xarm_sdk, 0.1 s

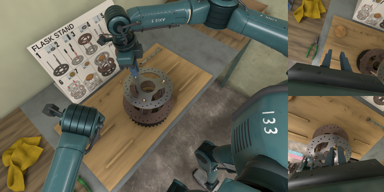R 505 -2 214, -14 -9 -99, 58 -81 -1, 12. L 459 269 204, 36 4 -93, 8 -100 -1, 26. Base. Camera 186 280 724, 38 -37 -85, -74 -67 -3
right.set_servo_cartesian([504.9, -1.5, 214.1, -179.7, 9.7, 35.7])
right.set_gripper_position(92)
left.set_servo_cartesian([459.2, 269.0, 204.4, -179.5, -21.1, 4.5])
left.set_gripper_position(201)
base.move(0.0, 0.0, 0.0)

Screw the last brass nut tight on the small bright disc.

right.set_servo_cartesian([505.4, -2.0, 212.1, -179.7, 9.7, 35.7])
right.set_gripper_position(4)
left.set_servo_cartesian([459.1, 269.1, 204.6, -179.5, -21.1, 4.5])
base.move(-0.1, 0.2, 0.0)
